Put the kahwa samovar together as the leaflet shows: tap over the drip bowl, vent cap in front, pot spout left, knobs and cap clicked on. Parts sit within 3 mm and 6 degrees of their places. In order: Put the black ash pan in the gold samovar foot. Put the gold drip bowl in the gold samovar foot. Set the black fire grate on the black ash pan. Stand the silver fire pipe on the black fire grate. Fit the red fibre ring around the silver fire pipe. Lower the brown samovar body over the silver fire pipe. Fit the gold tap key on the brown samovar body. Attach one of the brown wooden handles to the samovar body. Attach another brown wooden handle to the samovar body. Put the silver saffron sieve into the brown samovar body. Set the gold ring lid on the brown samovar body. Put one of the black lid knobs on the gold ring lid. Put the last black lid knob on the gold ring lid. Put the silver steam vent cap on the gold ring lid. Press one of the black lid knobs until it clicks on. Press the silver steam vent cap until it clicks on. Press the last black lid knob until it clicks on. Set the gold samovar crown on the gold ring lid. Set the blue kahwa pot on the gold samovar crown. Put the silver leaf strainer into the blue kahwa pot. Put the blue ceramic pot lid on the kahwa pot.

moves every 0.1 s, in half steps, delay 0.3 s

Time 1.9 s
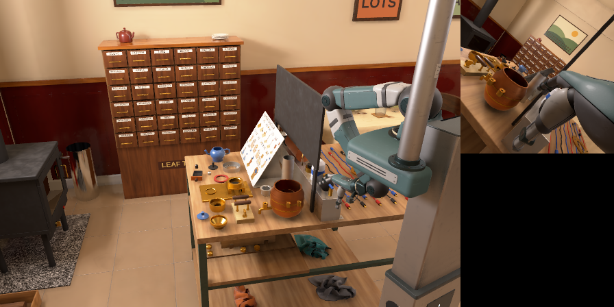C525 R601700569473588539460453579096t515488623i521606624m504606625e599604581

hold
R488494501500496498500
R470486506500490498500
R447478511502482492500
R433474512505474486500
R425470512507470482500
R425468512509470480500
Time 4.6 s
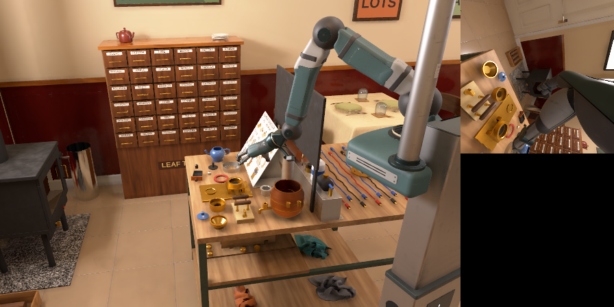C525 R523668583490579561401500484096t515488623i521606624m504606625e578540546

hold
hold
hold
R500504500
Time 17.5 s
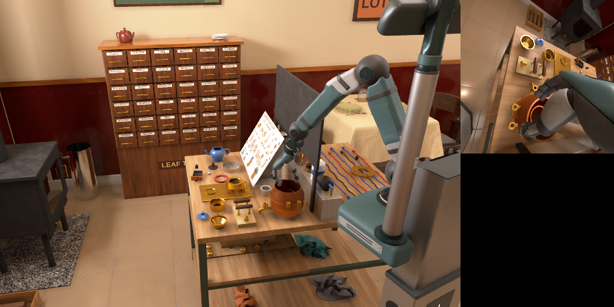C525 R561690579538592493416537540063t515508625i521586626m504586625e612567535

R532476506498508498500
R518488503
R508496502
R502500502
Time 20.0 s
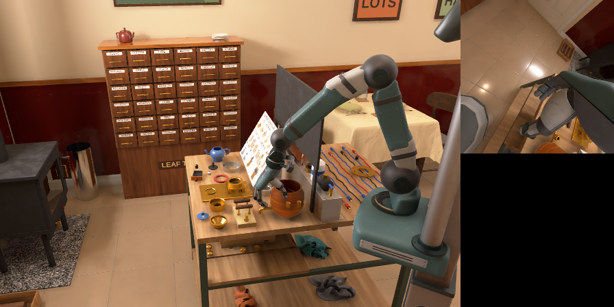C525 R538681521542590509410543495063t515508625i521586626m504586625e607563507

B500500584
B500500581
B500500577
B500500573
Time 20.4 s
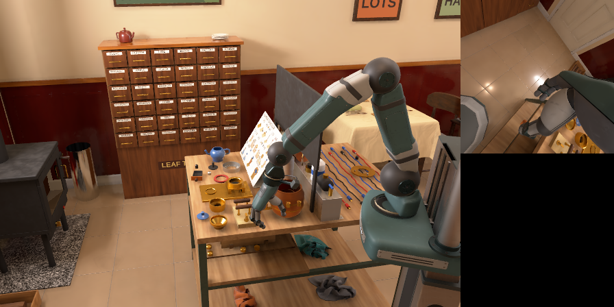C525 R535681497539590518413543476063t515508625i521586626m504586625e605563499

B500500567
R500500502 B500500561
B500500555
B500500549
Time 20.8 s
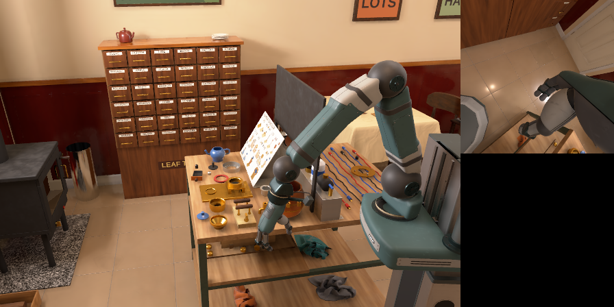C525 R538681471534590526420543457063t515508625i521586626m504586625e606563490

B500500542
B500500534
B500500525
B500500517
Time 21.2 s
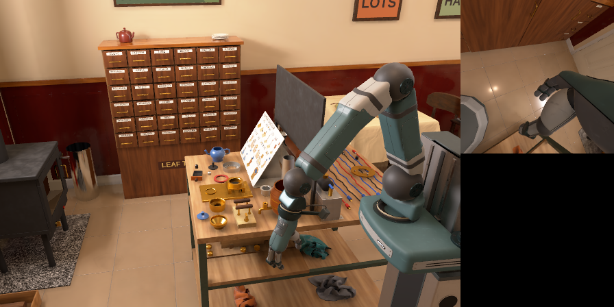C525 R544681453529590532429543443063t515508625i521586626m504586625e608563482

R498500502 B500500509
hold
hold
hold
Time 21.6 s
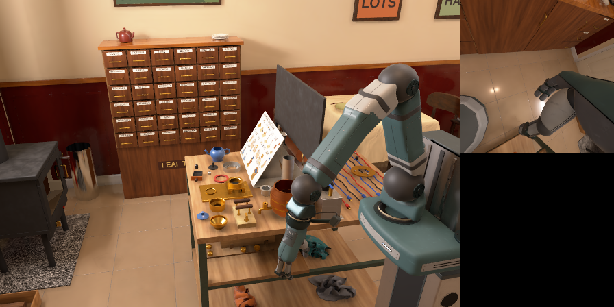C525 R547681446527590534433543439063t515508625i521586626m504586625e608563480

B502500500
B506500500
B513500500
B521500499
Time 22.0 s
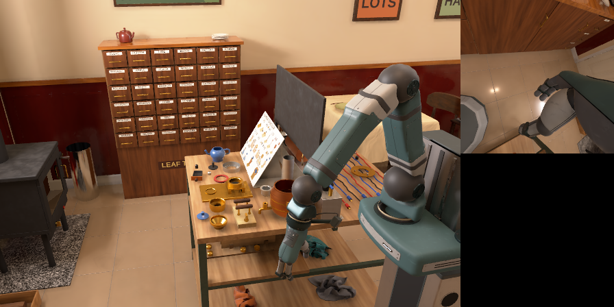C525 R547681446527590534434543439063t515508625i521586626m504586625e608563480

B528500499
B534500499
B540500499
B546500499
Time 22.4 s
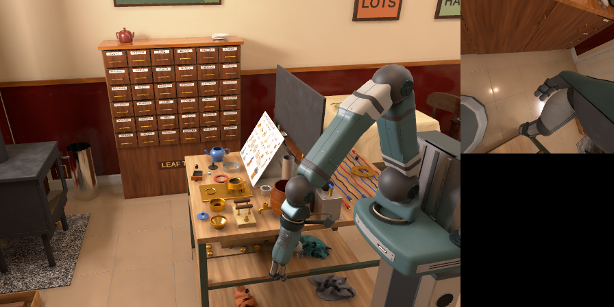C525 R541681444527590534433543439063t515508625i521586626m504586625e604563479

B552500498
B557500498
B562500498
B565500498
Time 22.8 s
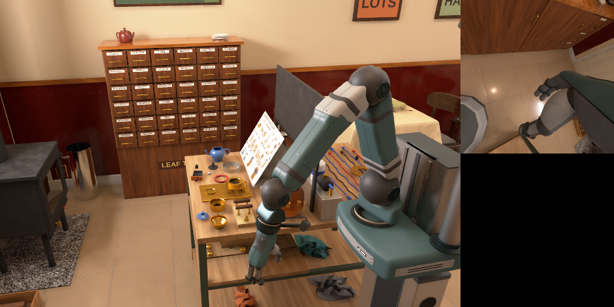C525 R522681440527590534433543439063t515508625i521586626m504586625e583563474

B569500498
B571500498
B573500498
B575500498
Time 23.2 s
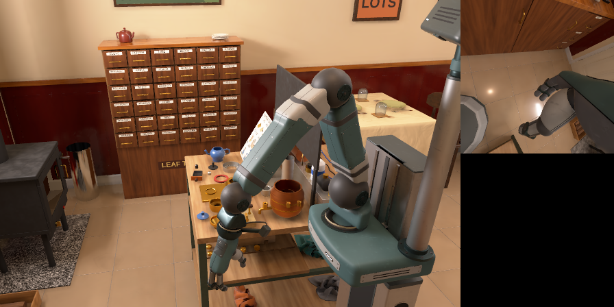C525 R499681436527590534433543439063t515508625i521586626m504586625e564563470

B577500498
B577500497
B576500497
B576500497
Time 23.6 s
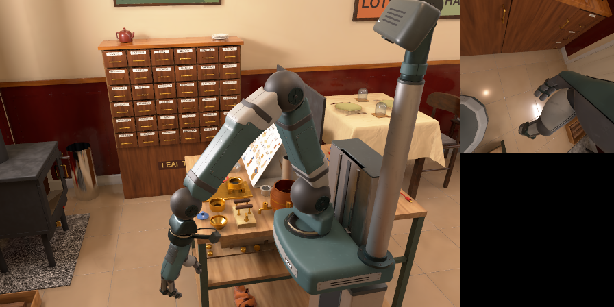C525 R469681430527590533433543440063t515508625i521586626m504586625e534563464

B574500498
B572500498
B569500498
B565500498
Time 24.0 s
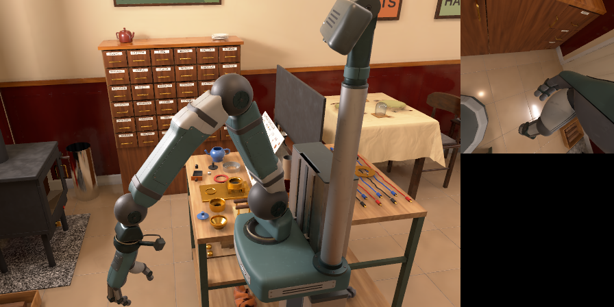C525 R433681424527590533432543440063t515508625i521586626m504586625e495563456

B561500498
B556500498
B552500498
B546500499
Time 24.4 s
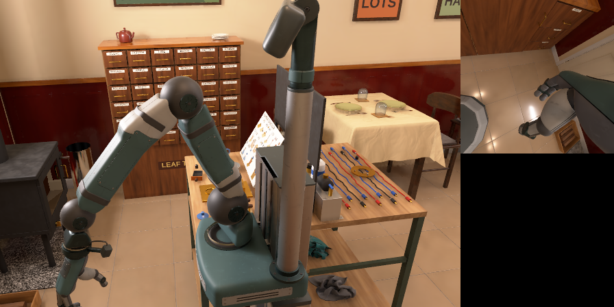C525 R406681419528590533432543440063t515508625i521586626m504586625e468563451

B540500499
B534500499
B528500499
B521500500
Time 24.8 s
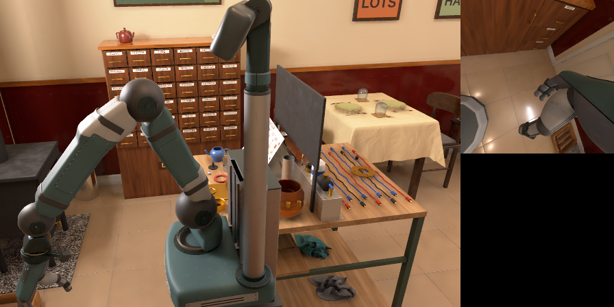C525 R389681416528590533432543441063t515508625i521586626m504586625e453563448

B514500500
hold
B503500498
B504500493
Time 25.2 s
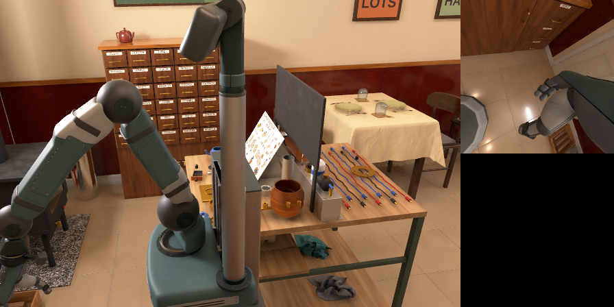C525 R378681414528590533432543441063t515508625i521586626m504586625e441563446

B509500486
B513499479
B518499472
R498500502 B522499465
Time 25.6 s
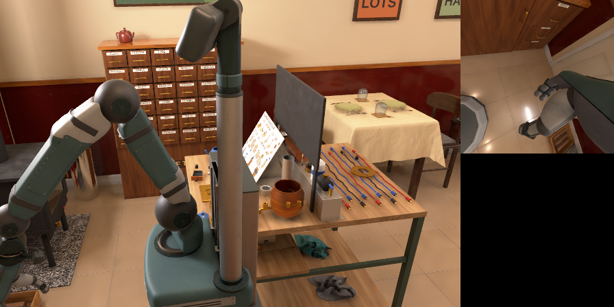C525 R376681415528590533431543442063t515508625i521586626m504586625e439563446

R498500502 B526499459
B530498453
B534498447
B537498442
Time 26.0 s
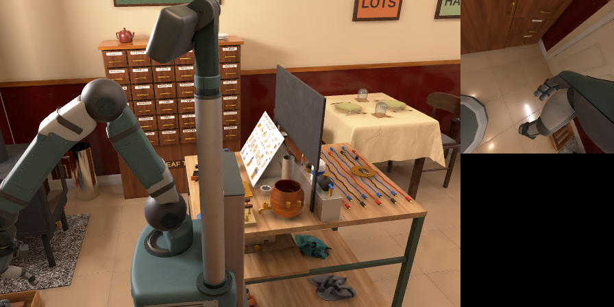C525 R364681423531590530426543448063t515508625i521586626m504586625e431563448

B540498438
R500500502 B543497432
B545497427
B548496424
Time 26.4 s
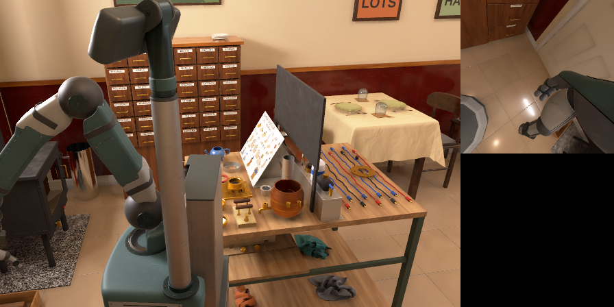C525 R343681443536590524418543462063t515508625i521586626m504586625e411563456

B550496421
B552496418
B553495417
B555495414
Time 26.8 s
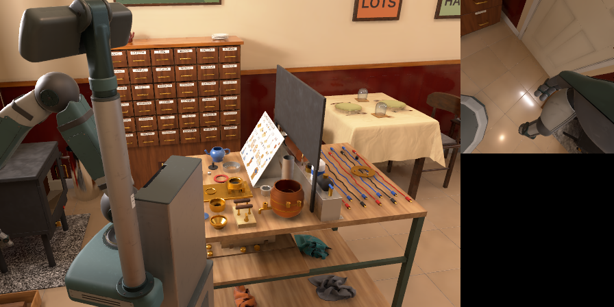C525 R325681468540590517412543479063t515508625i521586626m504586625e397563466

B555495414
B556495413
B555495413
B555495413
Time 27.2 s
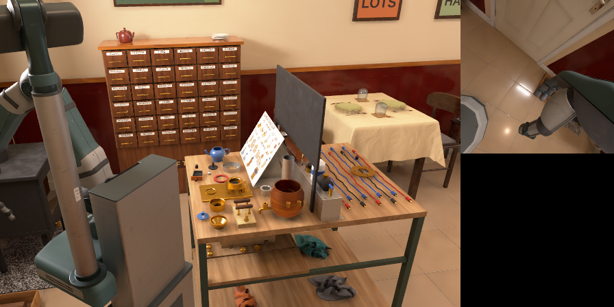C525 R309681504543590506410543501063t515508625i521586626m504586625e379563484

B555495414
B554495416
B553495418
B551495420
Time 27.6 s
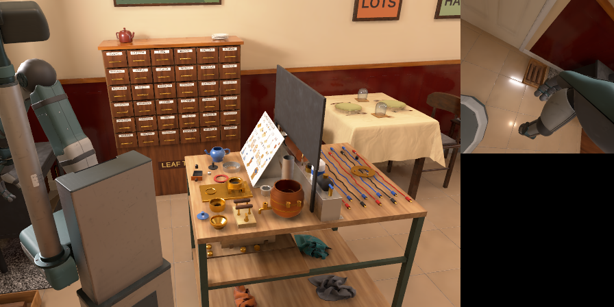C525 R302681549543590494414543527063t515508625i521586626m504586625e362563514

B548496424
B546496428
B544496433
B541497437
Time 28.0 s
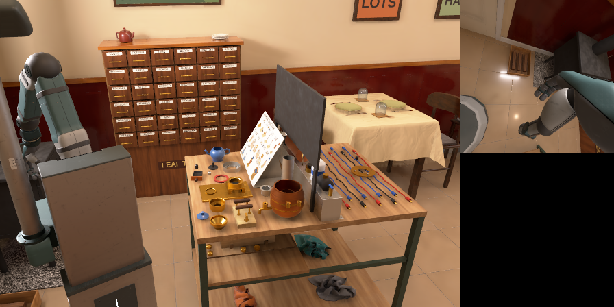C525 R306681583541590485421543544063t515508625i521586626m504586625e357563532

B538497443
B534497449
B531498455
B527498462
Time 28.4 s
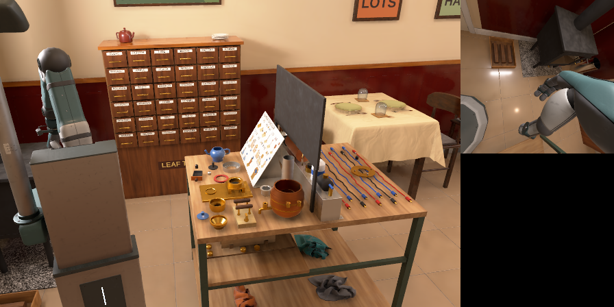C525 R316681614537590477432543559063t515508625i521586626m504586625e356563554

B523498468
R500500498 B519499474
B515499481
B510499486
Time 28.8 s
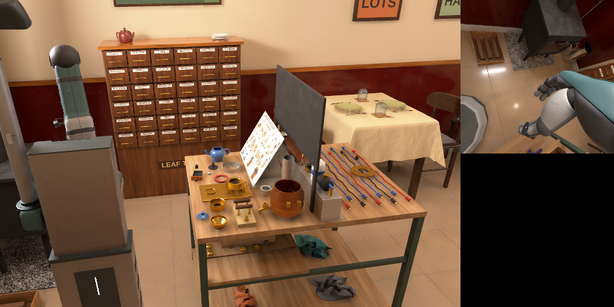C525 R327681634533590472441543568063t515508625i521586626m504586625e358563570

R498498498 B506499491
hold
hold
hold
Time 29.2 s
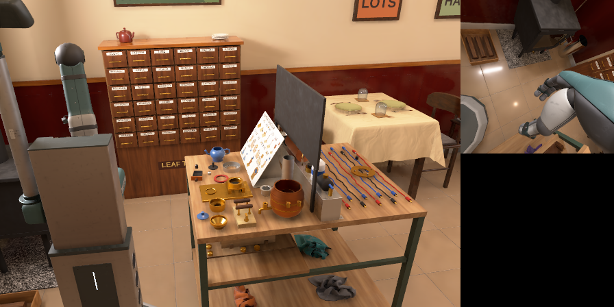C525 R331681642531590470445543571063t515508625i521586626m504586625e360563578

hold
hold
hold
hold
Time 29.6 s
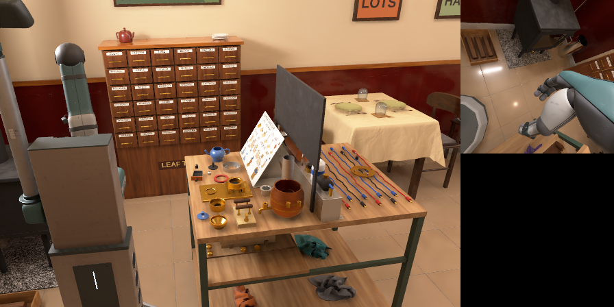C525 R331681642531590470445543572063t515508625i521586626m504586625e360563578

hold
B501500500
B506500501
B516500502
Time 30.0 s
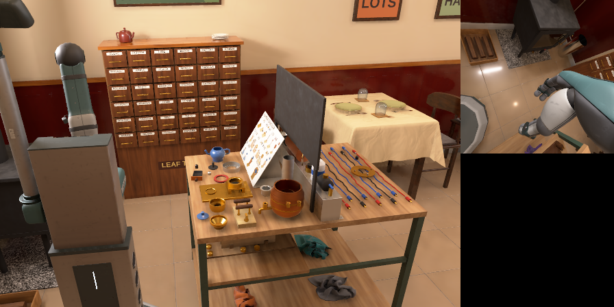C525 R332681642531590470445543572063t515508625i521586626m504586625e360563578

B527500505
B536501510
B545501513
B553501512
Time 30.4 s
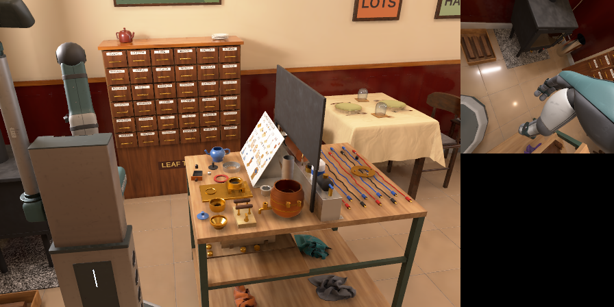C525 R333681646531590470446542573063t515508625i521586626m504586625e360563581

B559502511
B565502511
B569502509
B572502507
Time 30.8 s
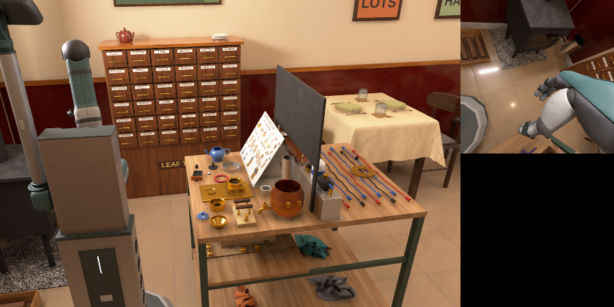C525 R328681668531590471444543571063t515508625i521586626m504586625e356563604

B572502507
B572502506
B570502505
B566502503
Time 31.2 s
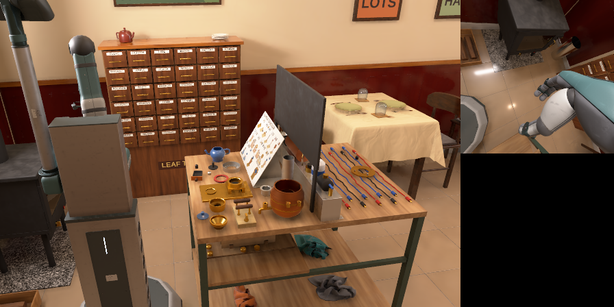C525 R322681693532590471443543570063t515508625i521586626m504586625e353563626

B561502502
B555502501
B547501500
B539501498
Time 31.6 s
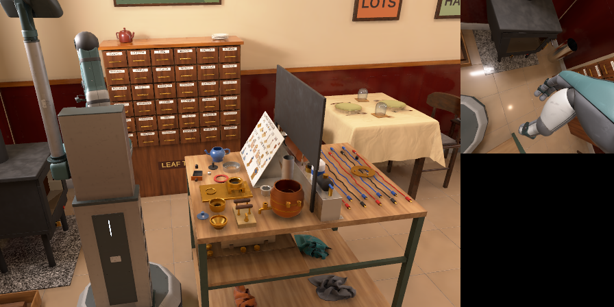C525 R315681720532590472442543569063t515508625i521586626m504586625e347563654

B529501499
B520501500
B509501499
hold
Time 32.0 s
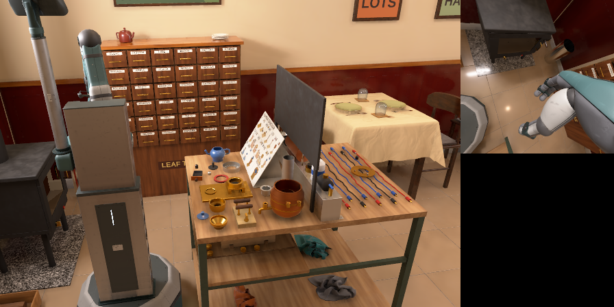C525 R311681738533590472441543569063t515508625i521586626m504586625e343563674

hold
hold
hold
hold
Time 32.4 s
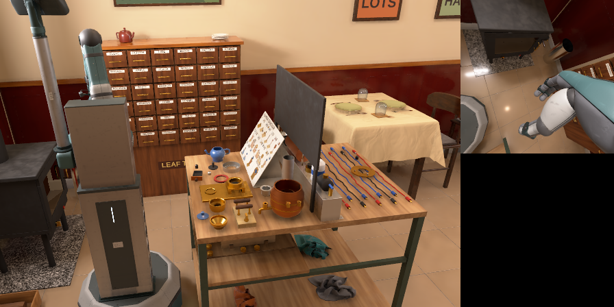C525 R311681741532590472442543569063t515508625i521586626m504586625e343563679

hold
hold
hold
R522506495500506500500 B500500500
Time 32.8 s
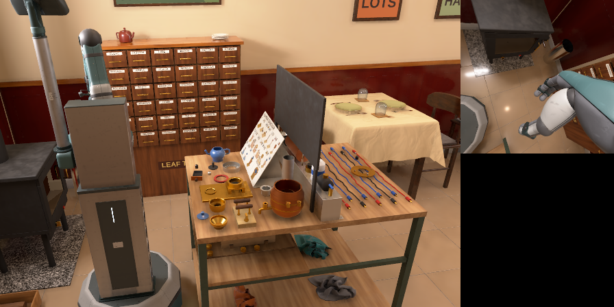C525 R311681741533590472442543569063t515508625i521586626m504586625e342563679

R549512491498514500500
R575518488498522500500
R591524485498528500500
R599526483498534500500
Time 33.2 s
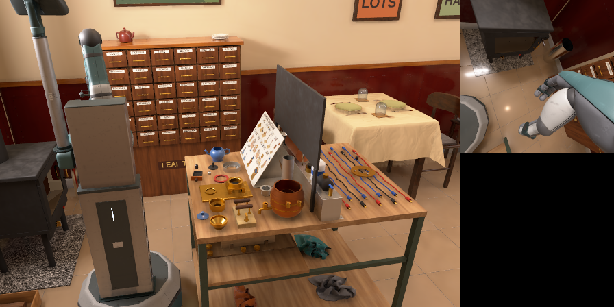C525 R314682741532590471443543571063t515508625i521586626m504586625e343562679

R601524483498538500500
R597524485496538500500
R593524485496538500500
R591522485496538500500
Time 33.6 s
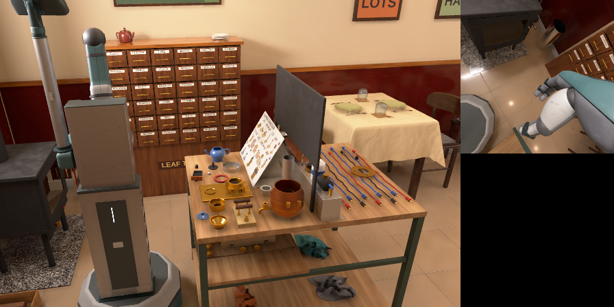C525 R331686737524590463460544580063t515508625i521586626m504586625e348561677

R589522485496538502500
R587520485496536502500
R585520484496536502500
R583520484498538502500
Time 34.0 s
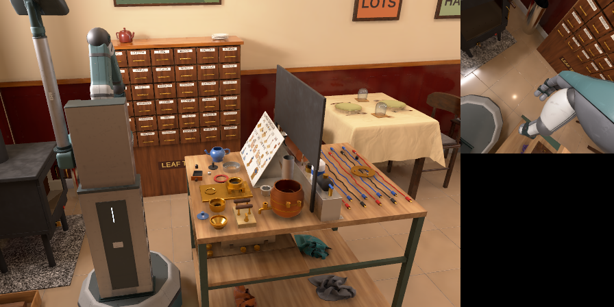C525 R349691733512589456483546587063t515508625i521586626m504586625e353561678

R581520482498538502500
R581520480498538502500
R579520480500538500500
R579520478502538500500
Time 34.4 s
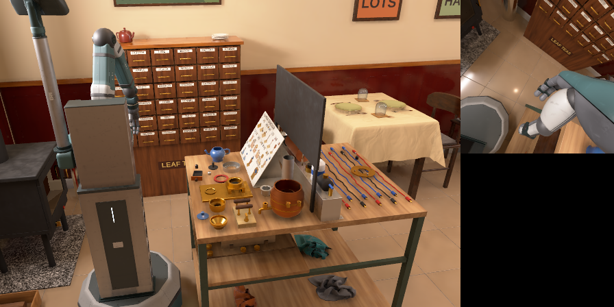C525 R364695730499588452506548588063t515508625i521586626m504586625e358562680

R577518476504538500500
R577518474504536498500
R576520472506536498500
R576520472506536498500
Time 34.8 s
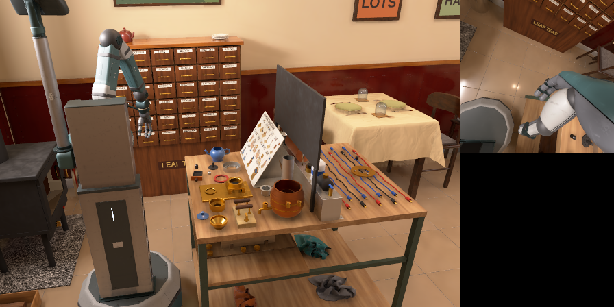C525 R379699726485588454529548583063t515508625i521586626m504586625e365563682

R576518470508538496500
R576518466510536495500
R574518464510536495500
R572518462510536493500
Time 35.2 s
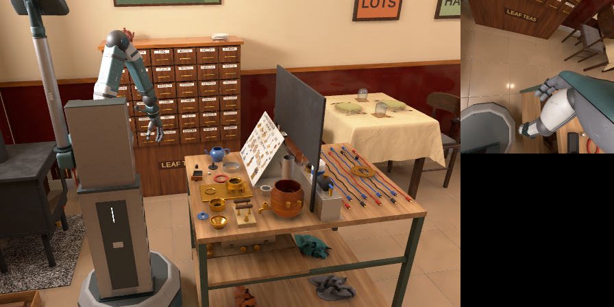C525 R393703721474589463550545574063t515508625i521586626m504586625e372565683

R572518460510536493500
R572518456513534491500
R571518454513534489500
R571516452513534487500
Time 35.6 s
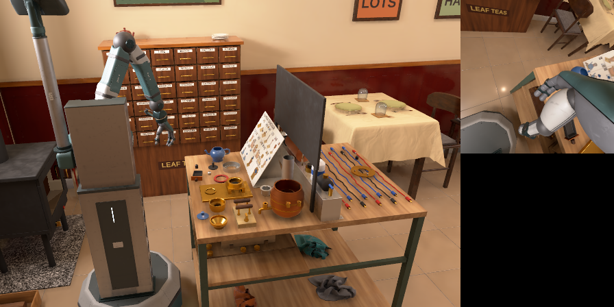C525 R407707714470593477570537561063t515508625i521586626m504586625e380566681

R571516452513534487500
R571516448513534487500
R571516446511532485500
R571516442511532485500
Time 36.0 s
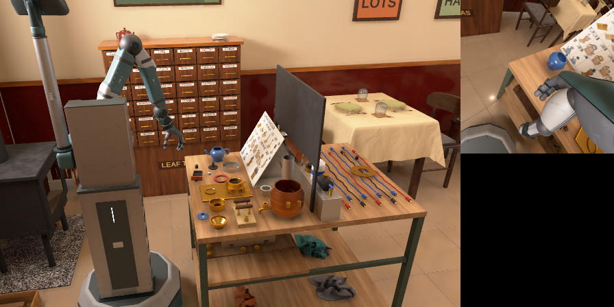C525 R423711705474597495587525542063t515508625i521586626m504586625e391569677

R571516438511534483500
R569516438511532483500
R567516437509530482500
R559516443507526484500
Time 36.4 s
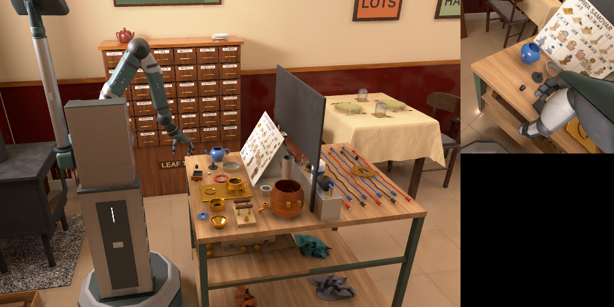C525 R436714696483598506596515525063t515508625i521586626m504586625e398572674

R551514451507522486500
R536516464504514492500
R525516473500508494500
R515510485500504496500
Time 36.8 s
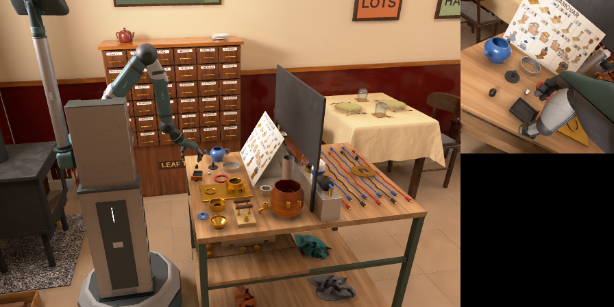C525 R450718684497599516600502504063t515508625i521586626m504586625e409579667

hold
R500500498
hold
hold
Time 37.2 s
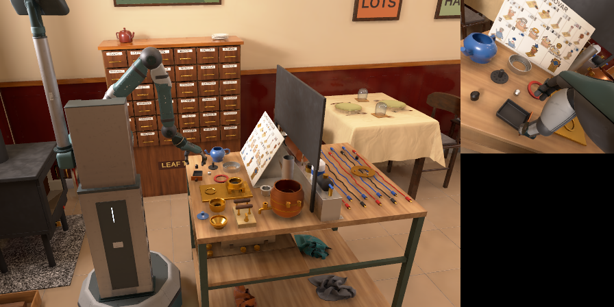C525 R453720681500599516600500499063t515508625i521586626m504586625e412581666

hold
R502516502500500502500
R504532504502502502500
R506540504
R506540504502502500500
